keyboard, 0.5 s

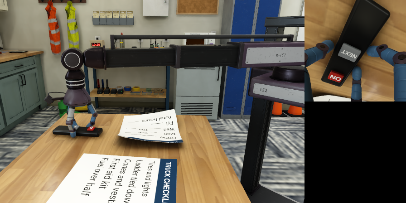R -260 344 743, 0 100 0, 16 1 99, 56, tips 0 -49 147, 26 16 145, -23 17 145. Camera 1260, 0 31 95, 100 -1 0

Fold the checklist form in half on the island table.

> z40 thumb 0 -3 0 index 13 7 2 middle -15 7 1
